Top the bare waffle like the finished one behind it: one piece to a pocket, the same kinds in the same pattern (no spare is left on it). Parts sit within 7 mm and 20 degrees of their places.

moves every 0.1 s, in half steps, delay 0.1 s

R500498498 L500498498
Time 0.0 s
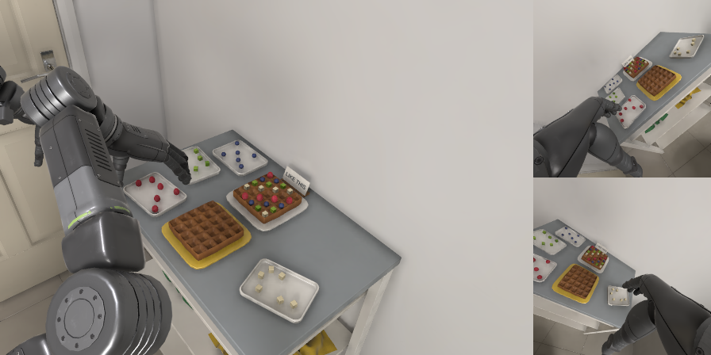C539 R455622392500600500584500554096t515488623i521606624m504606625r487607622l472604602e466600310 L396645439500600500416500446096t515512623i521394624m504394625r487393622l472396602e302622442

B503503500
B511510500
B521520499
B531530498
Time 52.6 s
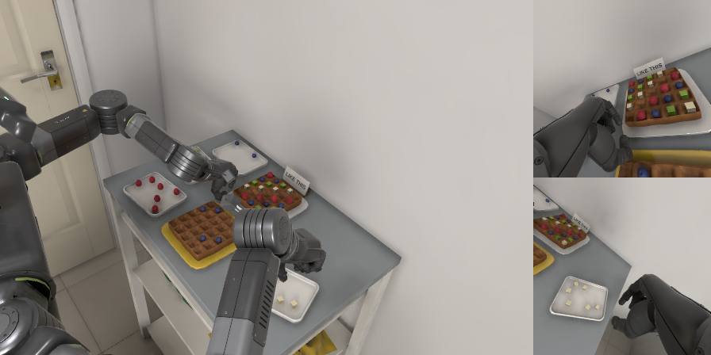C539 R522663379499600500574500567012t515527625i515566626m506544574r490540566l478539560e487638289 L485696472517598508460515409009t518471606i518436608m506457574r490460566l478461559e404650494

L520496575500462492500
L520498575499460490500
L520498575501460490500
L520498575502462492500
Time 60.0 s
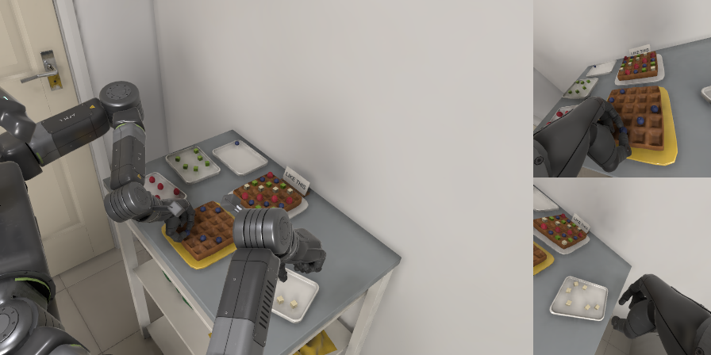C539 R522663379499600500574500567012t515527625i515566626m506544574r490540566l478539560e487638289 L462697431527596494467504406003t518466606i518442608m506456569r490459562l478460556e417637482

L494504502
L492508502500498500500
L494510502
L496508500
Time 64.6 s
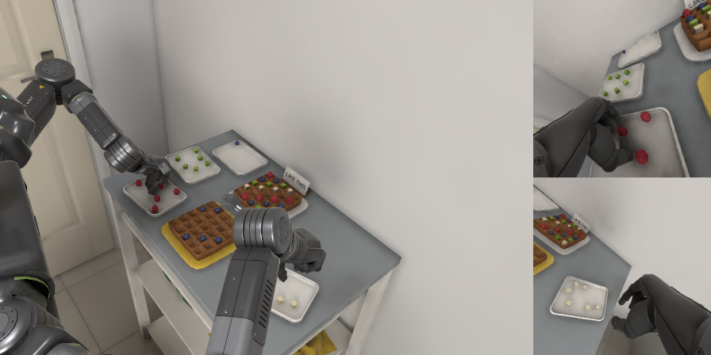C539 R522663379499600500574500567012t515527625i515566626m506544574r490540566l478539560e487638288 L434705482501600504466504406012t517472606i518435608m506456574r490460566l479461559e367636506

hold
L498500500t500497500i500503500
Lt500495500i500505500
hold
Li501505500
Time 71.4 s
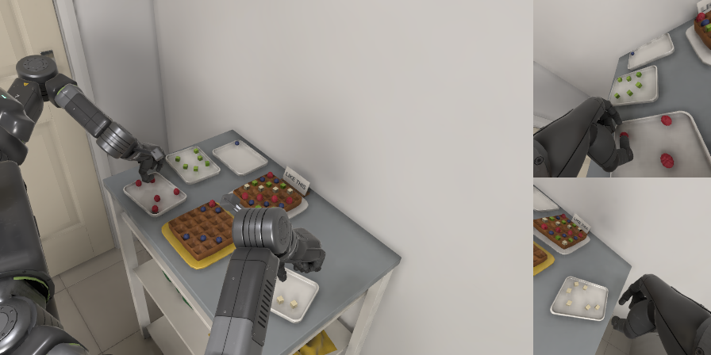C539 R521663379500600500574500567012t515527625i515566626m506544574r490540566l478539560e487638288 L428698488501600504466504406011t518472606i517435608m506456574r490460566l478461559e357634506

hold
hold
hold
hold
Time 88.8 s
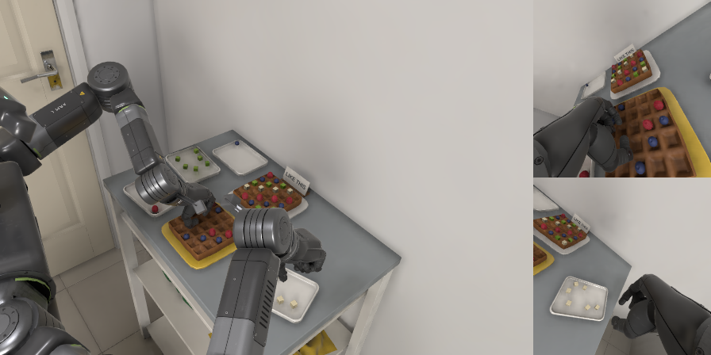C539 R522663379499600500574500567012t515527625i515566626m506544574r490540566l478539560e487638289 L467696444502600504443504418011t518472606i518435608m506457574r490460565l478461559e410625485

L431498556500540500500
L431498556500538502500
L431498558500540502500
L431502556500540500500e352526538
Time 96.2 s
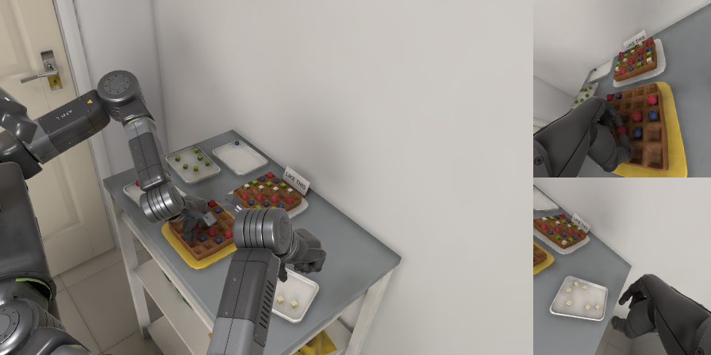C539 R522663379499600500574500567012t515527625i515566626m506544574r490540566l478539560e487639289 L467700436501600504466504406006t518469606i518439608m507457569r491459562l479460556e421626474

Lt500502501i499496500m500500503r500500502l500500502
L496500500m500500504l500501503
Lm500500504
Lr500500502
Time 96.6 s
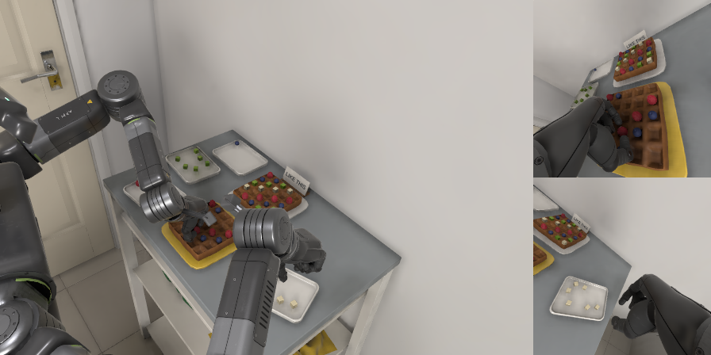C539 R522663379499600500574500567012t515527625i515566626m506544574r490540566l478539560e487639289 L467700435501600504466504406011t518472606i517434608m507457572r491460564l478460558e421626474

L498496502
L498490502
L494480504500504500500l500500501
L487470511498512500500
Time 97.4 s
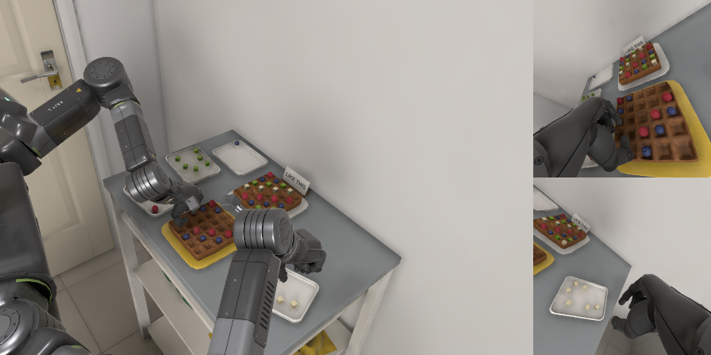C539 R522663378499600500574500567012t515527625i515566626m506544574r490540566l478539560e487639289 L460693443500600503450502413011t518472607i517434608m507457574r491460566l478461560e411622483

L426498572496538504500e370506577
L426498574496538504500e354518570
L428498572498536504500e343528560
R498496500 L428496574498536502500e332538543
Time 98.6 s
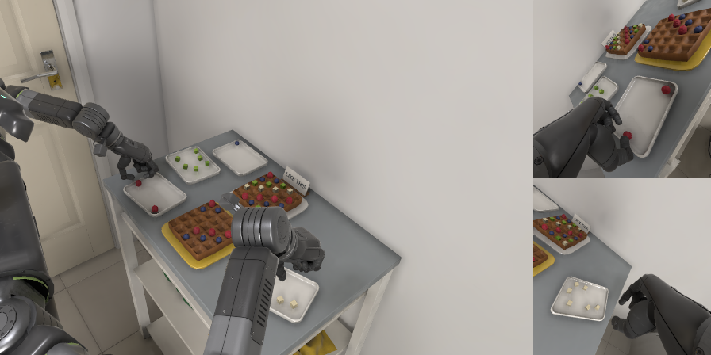C539 R521663379500600500574500567012t515527625i515566626m506544574r490540566l478539560e487638289 L419699484494600498404494472011t518472607i517434608m507457574r491460566l478461560e323647499

hold
hold
hold
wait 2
L500498498
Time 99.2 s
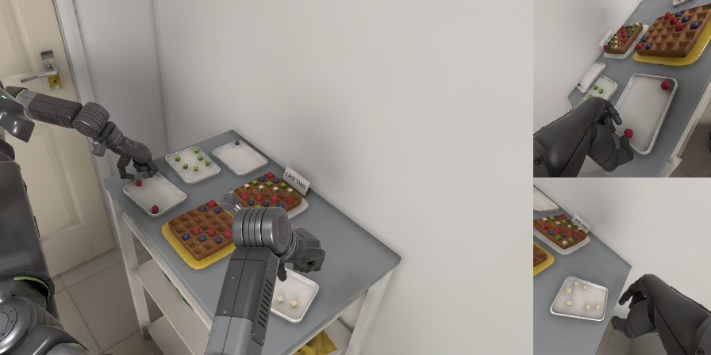C539 R521663379500600500574500567012t515527625i515566626m506544574r490540566l478539560e487638289 L418700485493600499404493474011t518472607i517434608m507457574r491460566l478461560e322647499

hold
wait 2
L500512498
L500522496
L500524496
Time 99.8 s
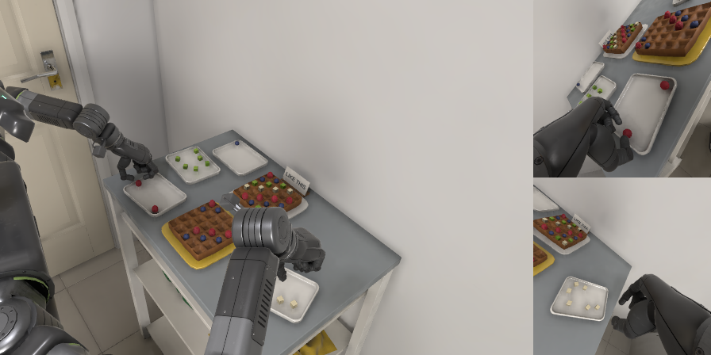C539 R521663379500600500574500567012t515527625i515566626m506544574r490540566l478539560e487638289 L418701485493600499404493474011t518472607i517434608m507457574r491460566l478461560e322647499

L500516498
hold
hold
hold
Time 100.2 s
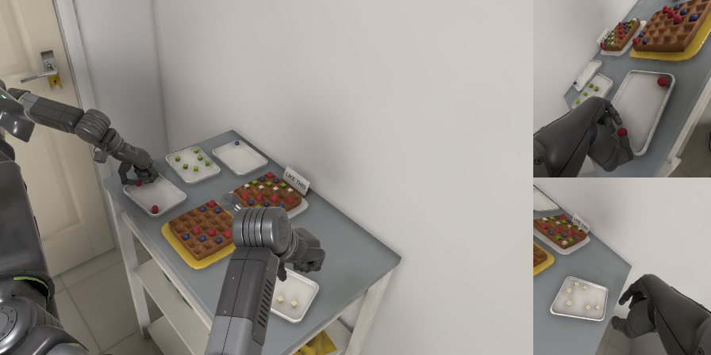C539 R521663379500600500574500567012t515527625i515566626m506544574r490540566l478539560e487638289 L418704484493600499404493474011t518472607i517434608m507457574r491460566l478461560e322648499

L500502500t500495500i501505500
hold
Li501505500
Li501505500
Lt500503499i500501499
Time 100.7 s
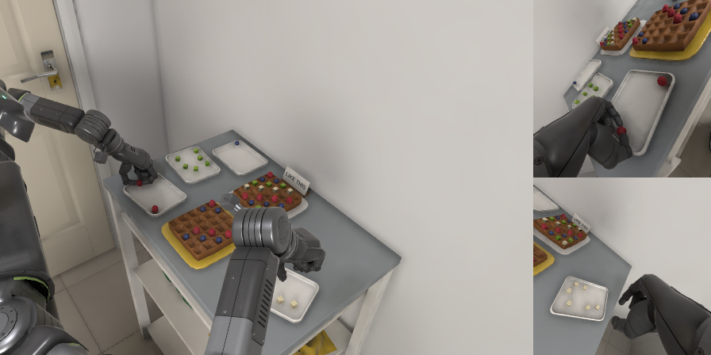C539 R521663379500600500574500567012t515527625i515566626m506544574r490540566l478539560e487638289 L418705484493600499404493474005t518468607i518439608m507457574r491460566l478461560e322648499

Lt500501498i500502498m500500498r499500498l501500499
Lm500500497r499500497l501500498
Lt500498500i500502500r500500497l501500497
Lm500500497
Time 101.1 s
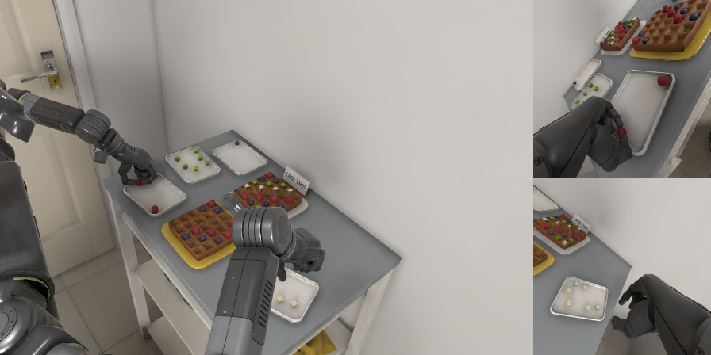C539 R521663379500600500574500567012t515527625i515566626m506544574r490540566l478539560e487638289 L419705484493600499404493474006t518469606i518440607m507457573r490460564l479461559e322648499

Lr500499498
Lt500499499l500499499
Li500502499
L500494498
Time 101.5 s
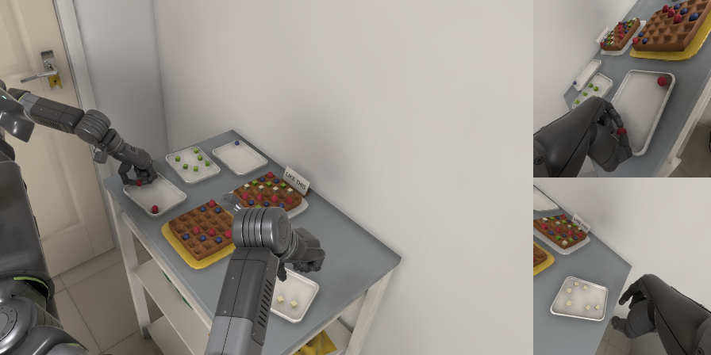C539 R521663379500600500574500567012t515527625i515566626m506544574r490540566l478539560e487638289 L419705484493600499404493474005t518468607i518441608m507457570r490459562l479461556e322648499

L500484498
L505462490500498500500
L517446477500496498500
L536438454502494496500
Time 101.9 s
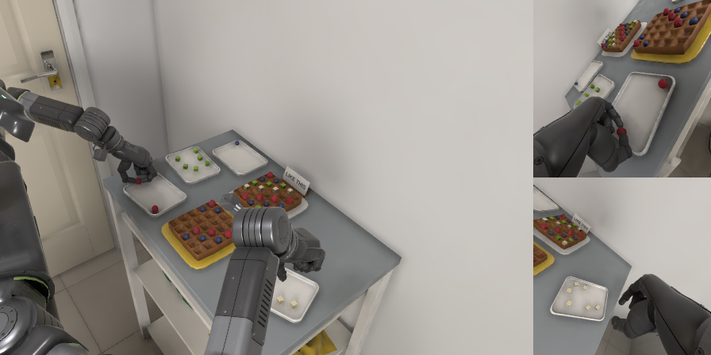C539 R521663379500600500574500567012t515527625i515566626m506544574r490540566l478539560e487638289 L419701484493600499404493473005t518468606i518441608m507457570r490459562l479460556e323647499

L555444433502494496500e586436527
L566462418502494496500
L568482416502492496500
L566496416500492496500
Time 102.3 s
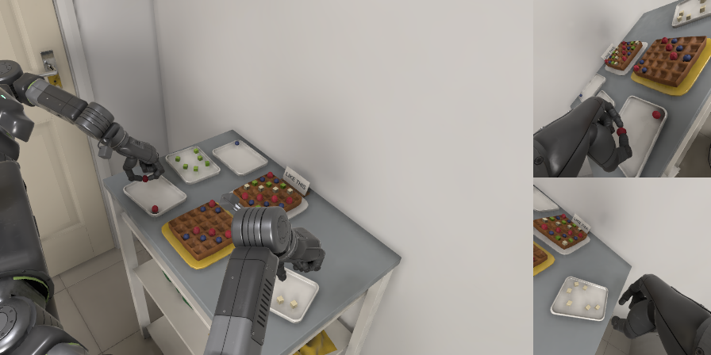C539 R521663379500600500574500567012t515527625i515566626m506544574r490540566l478539560e487638289 L429691471496600500405496469005t518468606i518441608m507457570r490459562l479460556e339636504

L566498414500492496500e646448492
L566500416502492494500e647454478
L566502414502492494500e646460464
L564510416500492494500e638474455
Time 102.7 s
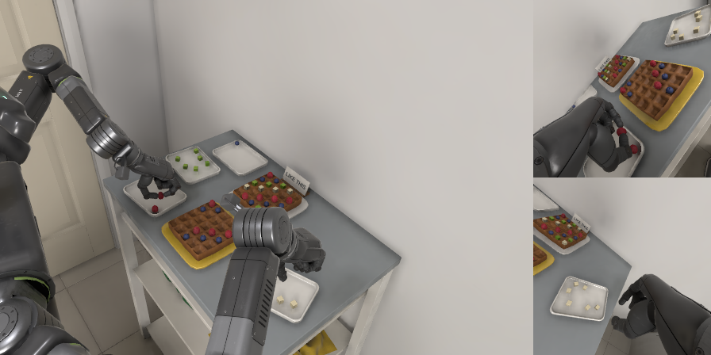C539 R522663379500600500574500567012t515527625i515566626m506544574r490540566l478539560e487638289 L443690454499600501407499464005t518468606i518441608m507457570r490459562l479460556e369625503

L558516423500492494500e625490449
L543516444502494496500e592502461
L524512467502496496500
L507506488
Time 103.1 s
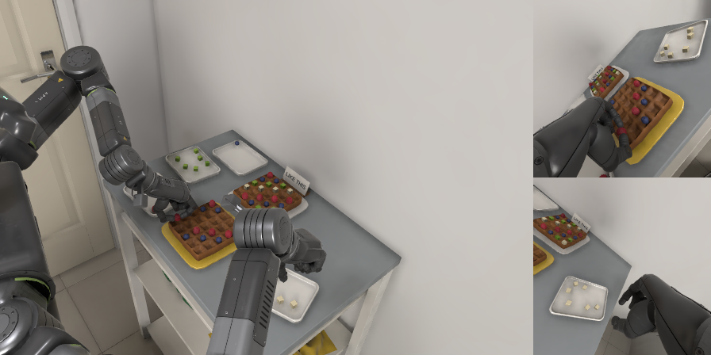C539 R522663379499600500574500567012t515527625i515566626m506544574r490540566l478539560e487638289 L456693438502600502409503459005t518468606i518441608m507457570r490459562l479460556e395621494

hold
hold
hold
hold
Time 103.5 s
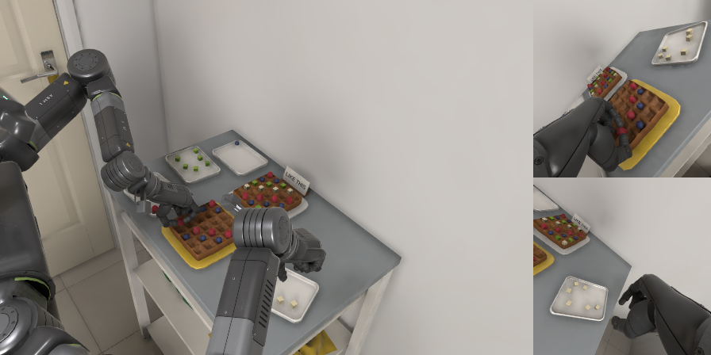C539 R522663379500600500574500567012t515527625i515566626m506544574r490540566l478539560e487638289 L457694437503600502409504458005t518468606i518441608m507457570r490459562l479460556e398622492

hold
hold
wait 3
L496498502
hold
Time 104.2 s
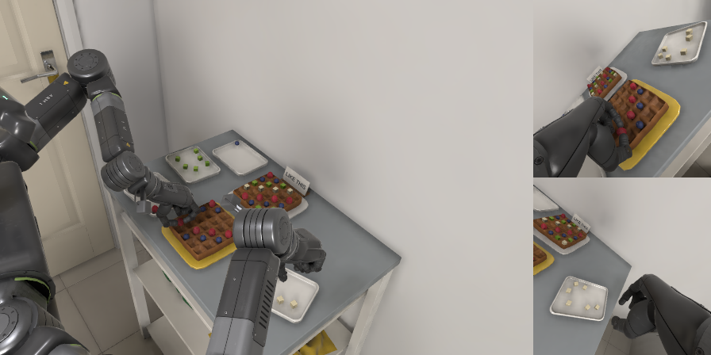C539 R522663379499600500574500567012t515527625i515566626m506544574r490540566l478539560e487638289 L457694437503600502409504458005t518468606i518441608m507457570r490459562l479460556e398622492

hold
hold
L496510496
L496520494
L496524496
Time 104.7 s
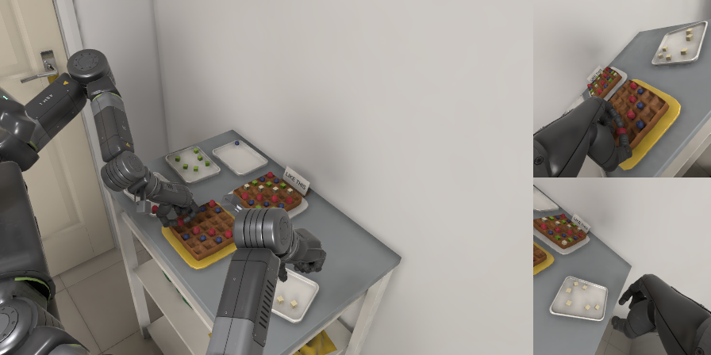C539 R522663379499600500574500567012t515527625i515566626m506544574r490540566l478539560e487638289 L457695437503600502409504458005t518468606i518441608m507457570r490459562l479460556e398623492

L496518498
hold
L496502500
hold
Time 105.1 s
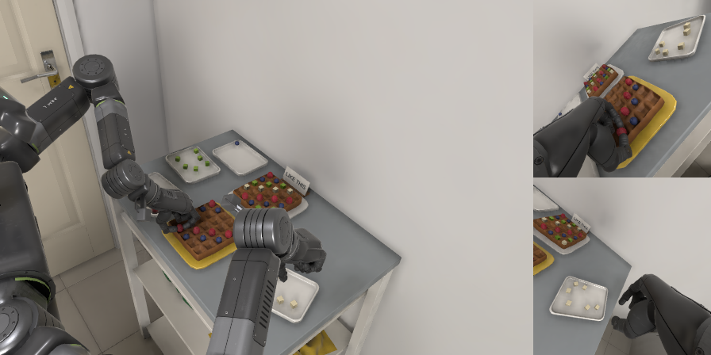C539 R522663379499600500574500567012t515527625i515566626m506544574r490540566l478539560e487638289 L457699436503600502409504458005t518468606i518441608m507457570r490459562l479460556e400625492

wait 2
L498500502i500501500
Lt500501500i500499500
L498498500t500502500i500498500
L498492502t500503501i500497500
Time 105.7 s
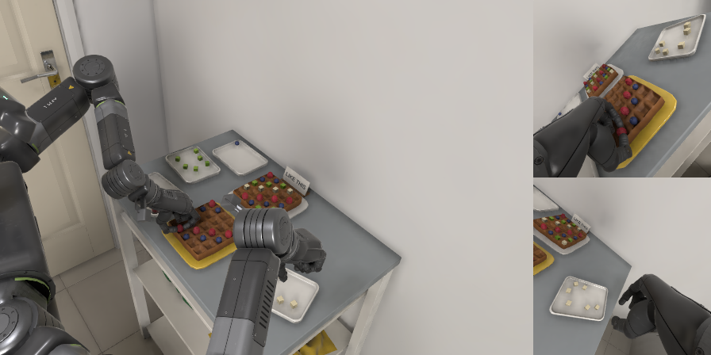C539 R522663379499600500574500567012t515527625i515566626m506544574r490540566l478539560e487638289 L457700436503600502409504458005t518468606i518440608m507457570r490459562l479460556e400626492

L496482506t500502500i499496500m500500501r500500501l500500501
L497462528500506500500m500500503r500500502l500500502e455476518
L499444552500512502500m500500504l500501503e423472530
L498434578498514502500r500500502e396478538
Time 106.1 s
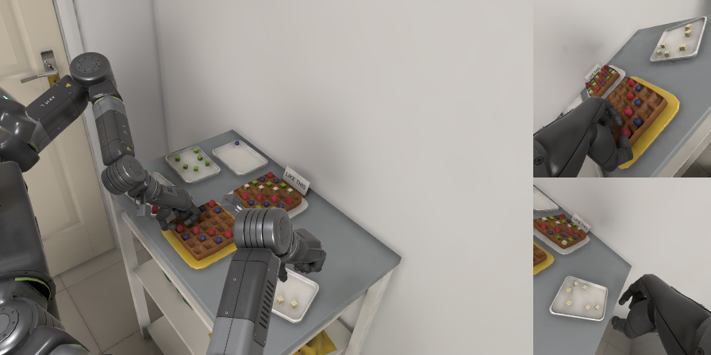C539 R522663379499600500574500567012t515527625i515566626m506544574r490540566l478539560e487638289 L457696438503600502409504460009t518471606i518436608m507457571r490459563l479460557e396624494

L497442588498514500500r500500502
L499460596500514500500
L499480596500514502500r500501501
L499490596500514502500r500501501
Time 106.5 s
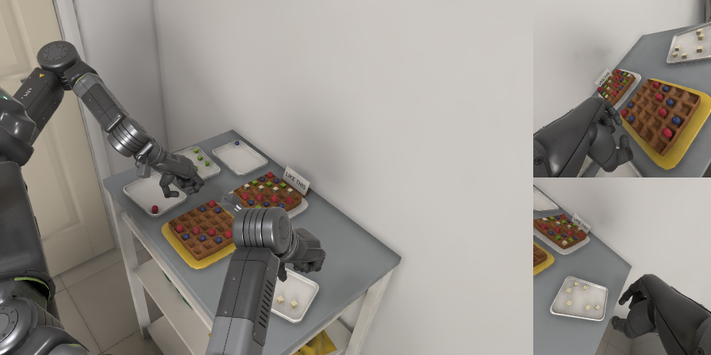C539 R522663379500600500574500567012t515527625i515566626m506544574r490540566l478539560e487638289 L457685453502600501405503468010t518471606i517436608m507457574r490459565l478461559e375622501

L499496596500514500500e437524513
L499498594500514500500e446518509
L499498596500516500500
L499498594502516502500
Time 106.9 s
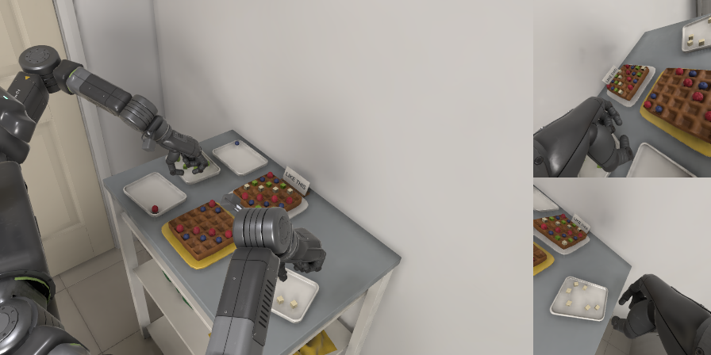C539 R522663379499600500574500567012t515527625i515566626m506544574r490540566l478539560e487638289 L457684476501600500402501479010t518471606i517436608m507457574r490460566l478461559e361627504

L499498594502514502500
L499498592500514500500
L498498584500514500500
L497496562502512500500
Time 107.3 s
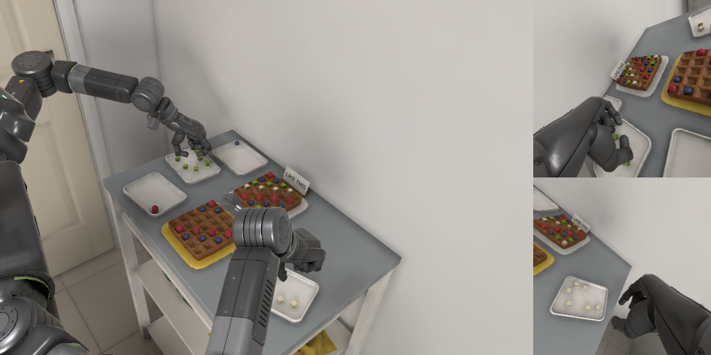C539 R522663379499600500574500567012t515527625i515566626m506544574r490540566l478539560e487638289 L457684496500600500401500489010t518471606i517436608m507457574r490460566l478461559e355632506

L498496536502510500500
L499498514
hold
hold
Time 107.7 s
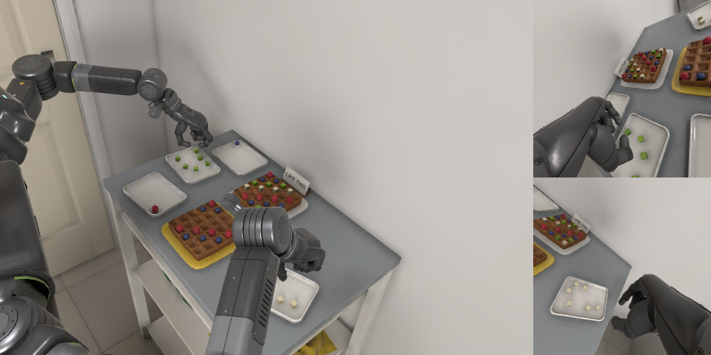C539 R522663379500600500574500567012t515527625i515566626m506544574r490540566l478539560e487638289 L457684505500600500400500496010t518471606i517436608m507457574r490460566l478461559e355634506

hold
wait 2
L500498498
hold
hold
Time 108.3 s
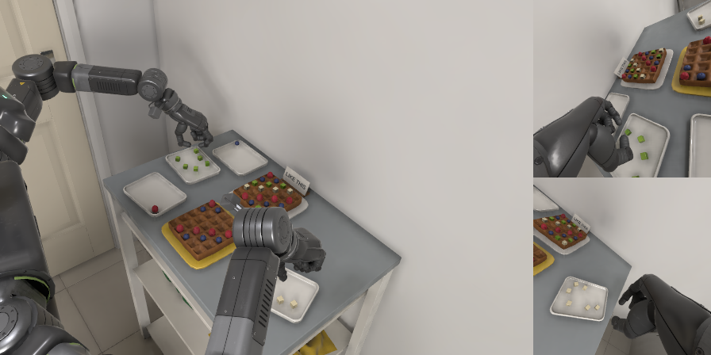C539 R522663379500600500574500567012t515527625i515566626m506544574r490540566l478539560e487638289 L457684505500600501400500496010t518471606i517436608m507457574r490460566l478461559e355634506

hold
Lt500500502i500499502
Lt500506508i498491510
Lt500518517i497476517
Lt499532516i498467513
Lt500530508i500474504
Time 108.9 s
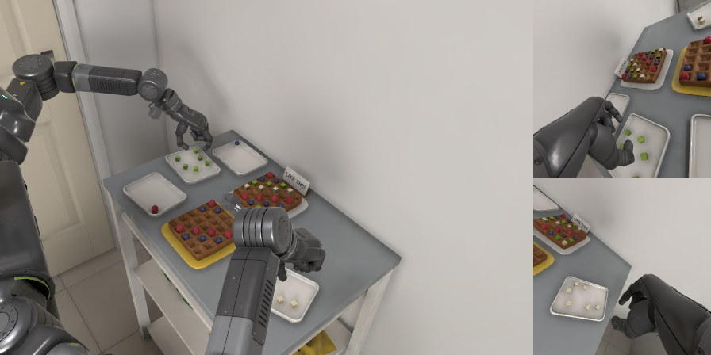C539 R522663379500600500574500567012t515527625i515566626m506544574r490540566l478539560e487638289 L457684505500600501400500496031t518483620i514417624m507457574r490460566l478461559e355634506

Lt498521500i501484498
Lt498511498
hold
hold
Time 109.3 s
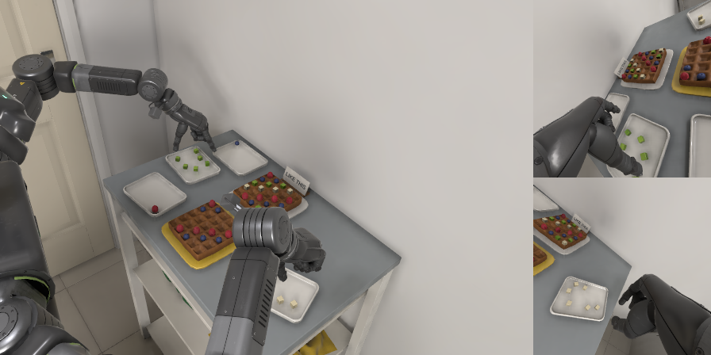C539 R522663379500600500574500567012t515527625i515566626m506544574r490540566l478539560e487638289 L457684505500600501400500496070t516511623i515395624m507457574r490460566l478461559e355634506

hold
Lt500490501i500505501
Lt500484501i500511501
Lt500486501i500512501
L498500498t500488500i500509500
Lt500487500i500510500
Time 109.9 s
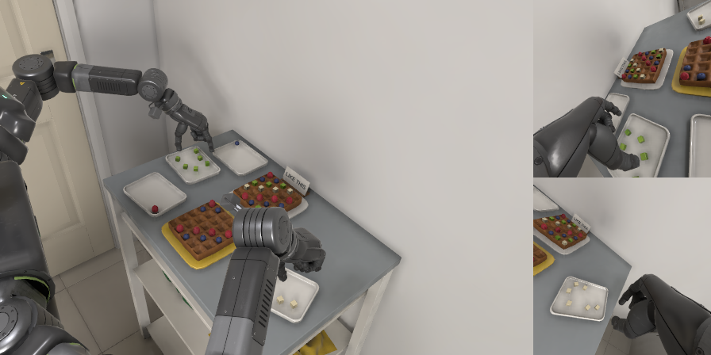C539 R522663379500600500574500567012t515527625i515566626m506544574r490540566l478539560e487638289 L457684505500600501400500496051t515498624i515406626m507457574r490460566l478461559e355634506

Lt500487500i500511500
Lt500488500i500510500
Lt500491500i500510500
Lt500492500i500512500
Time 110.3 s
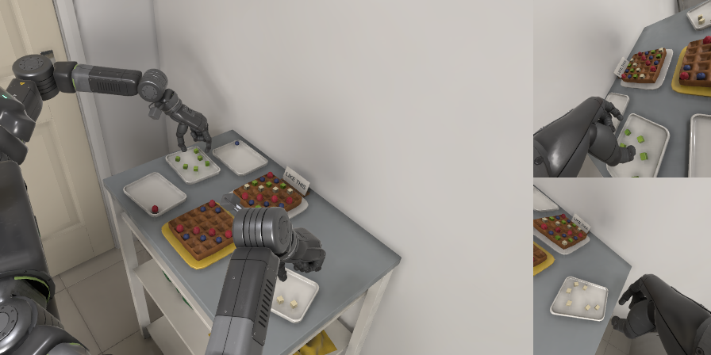C539 R522663379500600500574500567012t515527625i515566626m506544574r490540566l478539560e487638289 L457684505500600501400500496030t515483625i515419626m507457574r490460566l478461559e355634506

Lt500492500i500513500
Lt500500499i500503499
Lt500497499i500505499m500500498r500500498l501500499
Lt500497500i500504500m500500501r500500501l500500501
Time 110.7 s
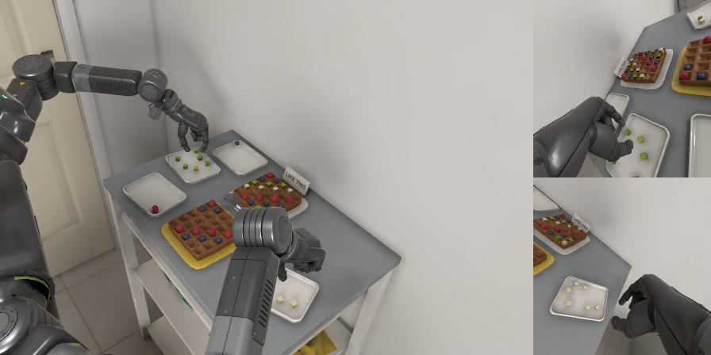C539 R522663379500600500574500567012t515527625i515566626m506544574r490540566l478539560e487638289 L457684505500600501400500496016t515475625i515431626m507457574r490460566l478461559e355634506

Lt500497500i500504500r500500501l500500501
Lt500497500r500500501
Li500504499m499500499r500500499l501500499
Lt500499500i500501500m499500500r500500499l501500500
Lt500499500i500502500
Lt500498500i500502500m500499498r500500498l500500499
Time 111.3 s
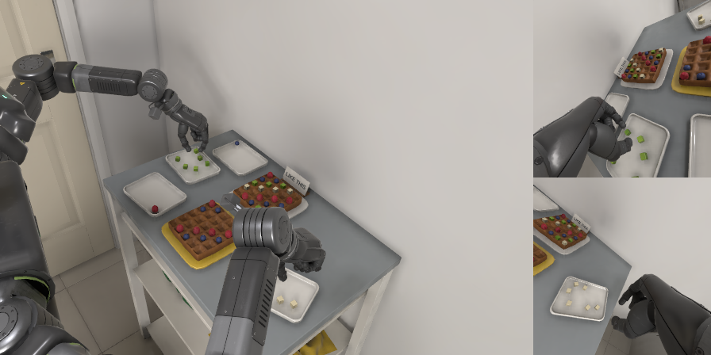C539 R522663379500600500574500567012t515527625i515566626m506544574r490540566l478539560e487638289 L457684505500600501400500496009t515471624i516437625m506457574r490460566l479461559e355634506

L500504498t500499500i500501500m500499500r500500501l500500501
L500508498i500498500r500500501l500500501
L498512498l500500501
L498510500m500500501
L498512500
